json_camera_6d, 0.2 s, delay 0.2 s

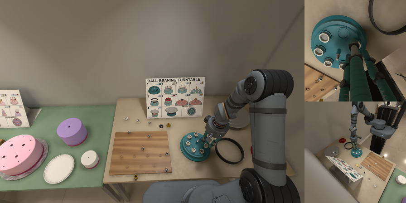R 326 241 841, 0 68 74, 100 -2 2, 35. Base. Camera 880, 0 -68 -73
{"arm": {"position": [0.326, 0.241, 0.841], "rotation": [-0.024, -0.736, 0.676, 1.000, -0.017, 0.017], "gripper": 0.035}, "base": [0.000, 0.000, 0.000]}

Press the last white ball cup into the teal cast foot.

{"arm": {"position": [0.256, 0.200, 0.841], "rotation": [0.127, -0.733, 0.669, 0.992, 0.105, -0.074], "gripper": 0.040}, "base": [0.000, 0.000, 0.000]}
